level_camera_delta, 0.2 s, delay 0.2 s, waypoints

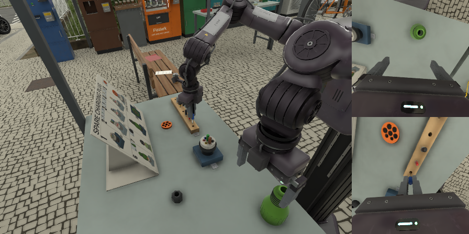R 27 491 641, 0 100 0, 65 0 76, 10. L 159 379 237, 0 100 0, 47 0 -88, 110. Base. Camera 583, -5 62 79, 100 9 0

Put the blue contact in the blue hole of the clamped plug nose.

R515431447500499500490 L500500499500501500500 B500500500
